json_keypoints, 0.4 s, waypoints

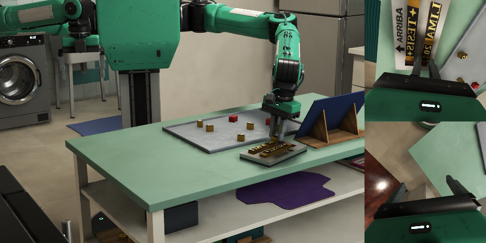R 574 -199 1100, 0 0 -100, 0 100 0, 110. L 716 388 910, -12 -9 -99, -79 -60 15, 20. Base. Camera 2295 -88 1450, -95 11 -29, 12 99 -2
{"right": {"points": [574.0, -198.9, 1219.8, 573.8, -264.0, 1099.8, 573.8, -134.0, 1099.7]}, "left": {"points": [729.6, 399.5, 1028.8, 700.0, 376.4, 913.1, 731.3, 400.4, 907.2]}, "base": [0.0, 0.0, 0.000]}

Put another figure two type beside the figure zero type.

{"right": {"points": [574.0, -198.7, 1219.8, 573.7, -263.8, 1099.8, 573.8, -133.8, 1099.7]}, "left": {"points": [729.0, 399.8, 1021.4, 707.3, 382.8, 904.2, 723.0, 394.8, 901.2]}, "base": [0.0, 0.1, 0.000]}
